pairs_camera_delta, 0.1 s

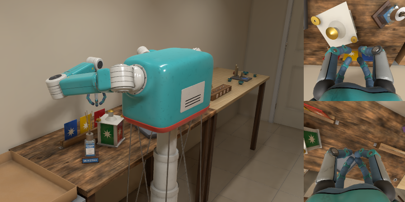R -108 -98 1951, -29 83 48, 85 -1 52, 12, tips 0 -16 120, 10 0 119, 0 10 119, -10 0 119. L -293 11 1696, -1 94 35, 17 35 -92, 27, tips 0 22 122, 18 0 121, 0 -18 121, -18 0 121. Base. Camera 829, 3 -94 -33

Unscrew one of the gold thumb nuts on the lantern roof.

R: position x=+0 y=-1 z=+0 rotation rx=+0.0 ry=-0.1 rz=+0.1 grip=-1 thumb thumb_x=+0 thumb_y=+4 thumb_z=-1 index index_x=-5 index_y=+0 index_z=-2 middle middle_x=+0 middle_y=-5 middle_z=-2 ring ring_x=+5 ring_y=+0 ring_z=-2 | L: position x=+2 y=+17 z=+9 rotation rx=-0.6 ry=+0.2 rz=+1.0 grip=+7 thumb thumb_x=+0 thumb_y=+2 thumb_z=+1 index index_x=+5 index_y=+0 index_z=+2 middle middle_x=+0 middle_y=-5 middle_z=+2 ring ring_x=-5 ring_y=+0 ring_z=+2 | base forward=+0 left=+0 turn_left=+0.0
